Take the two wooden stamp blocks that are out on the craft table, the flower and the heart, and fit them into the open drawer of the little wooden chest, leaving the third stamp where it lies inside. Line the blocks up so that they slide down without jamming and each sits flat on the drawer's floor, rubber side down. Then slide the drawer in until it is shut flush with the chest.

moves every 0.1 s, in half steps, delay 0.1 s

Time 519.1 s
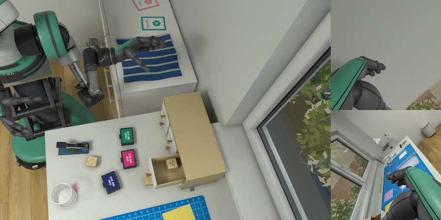C561 R405700349599506491490507401096t515488623i521606624m504606625r487607622l472604602e286693344 L500685403590500457457518411096t515512623i521394624m504394625r487393622l472396602e432773414

hold
Lm500502500
Li498500500m500519499r500511501l500502501
Li496500500m500544485r500542494l502524507
Li495500500m502555462r502564467l506554496
Lm502542456r503552448l507562468
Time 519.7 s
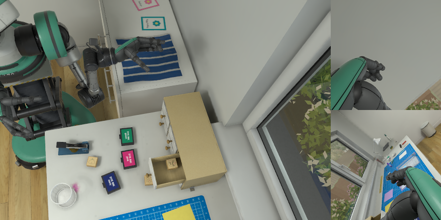C561 R405700349599506490490507401096t515488623i521606624m504606625r487607622l472604602e286693344 L500685403590500457457518411086t515512623i518395624m504427618r487422620l473410608e432773414

Li498500500m502519468l504538454
Ll502512462
Lm500501494l500500484
Li500501500m500500496r500499495l501500494
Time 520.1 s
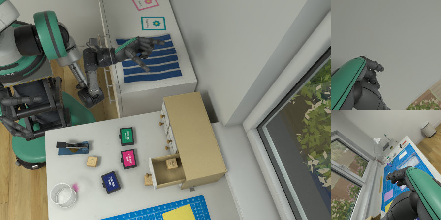C561 R405700349599506490490507401096t515488623i521606624m504606625r487607622l472604602e286693344 L500685403590500457457518411071t515512623i516395624m506457578r490461571l479461563e432773414

L499506491504502502500t500494501i499506501e506502508
L498518474508506504500t500489501i499511501m500500498e514506522
L496534454514510509500t500488501i500515501e509512526
L494550433519516513500t500487500i500514500e491516519
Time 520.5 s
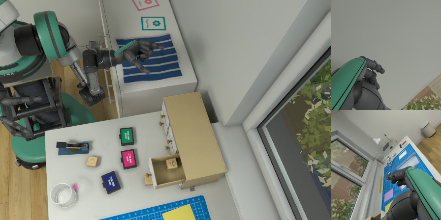C561 R405700349599506491490507401096t515488623i521606624m504606625r487607622l472604602e286693344 L499687400589504454455520413059t515504624i515404625m506457575r490460567l479461559e433774416

L488564422524518517500t500487500i500512500e478518511
L483572418527520517500t500489500i500505500e486518518
L480574421527520517500i500504500e498516528
L477576423527520517500i500504500r500500499e496514525
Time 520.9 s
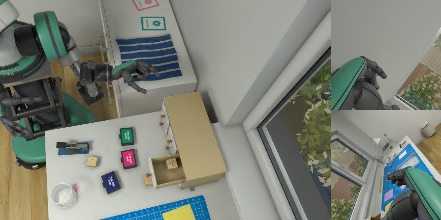C561 R405700349599506490490507401096t515488623i521606624m504606625r487607622l472604602e286693344 L496702384581522446442528424038t515490624i515417625m506457574r490460567l479461559e431777420

L471580429528520519500t500491499i501511499m500500498r500500497l500499498e484514516
L466582433528520519500t500499500i500502500m500499500r500500499l500499500e475516510
L462582436527520517500i500497500l500500501e484514516
L458584439527522517500m500500501r500500501e494512522
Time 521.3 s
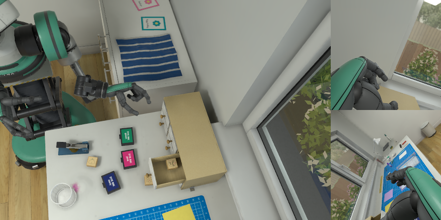C561 R405700349599506490490507401096t515488623i521606624m504606625r487607622l472604602e286693344 L490719369569543442428534439030t515485624i515423625m506456573r490460565l479460558e428780424

L456586446528522519500e496510522
L452586451528520519500e487510517
L448586456527520517500e478514514
L445586458527520517500e481514514
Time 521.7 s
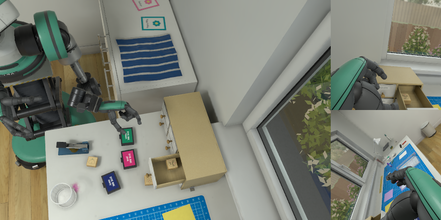C561 R405700349599506490490507401096t515488623i521606624m504606625r487607622l472604602e286692344 L480738358554562444416534457035t515487624i515419625m506456574r490460566l479461560e426783428

L441588463527520517500e487510517
L438586468527522517500e498506518
L435588475527522517500e493508517
L433586479527520517500e482510513
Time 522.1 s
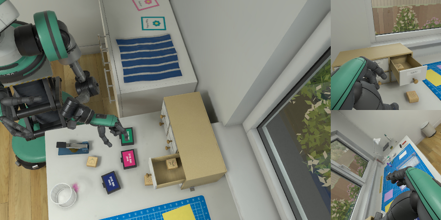C561 R405700349599506491490507401096t515488623i521606624m504606625r487607622l472604602e286693344 L467757351538578451408530477035t515487624i515419625m506456574r490460566l479461560e424785432

L428584483527520517500e473510510
L426582487527522517500e473510510
L425580492527522517500
L426574497526520516500
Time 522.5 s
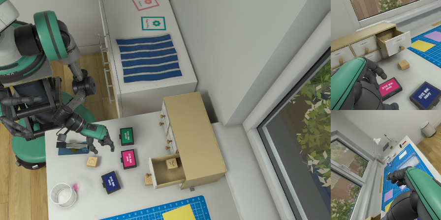C561 R405700349599506490490507401096t515488623i521606624m504606625r487607622l472604602e286693344 L451775349522590463403522496035t515487624i515419625m506456574r490460566l479461560e419787434

L436562500522518514500
L452544502515514511500
L472524503509508506500
L488510501
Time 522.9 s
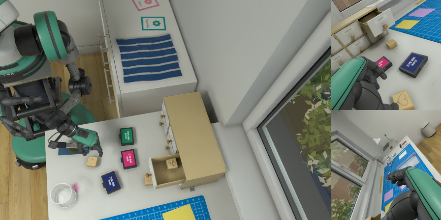C561 R405700349599506491490507401096t515488623i521606624m504606625r487607622l472604602e286693344 L439787349510596474401513509035t515487624i515419625m506456574r490460566l479461560e414789436

L497502500501500502500
hold
hold
L500512497
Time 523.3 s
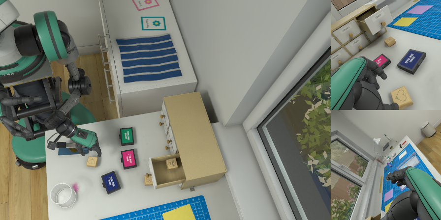C561 R405700349599506491490507401096t515488623i521606624m504606625r487607622l472604602e286693344 L438788349509596475401512510035t515487624i515419625m506456574r490460566l479461560e413789436

L497532492500502500500
L495550489
L495552486500502500500t500498500i500501500e510502520
L496546488t500494500i500506500e523498515
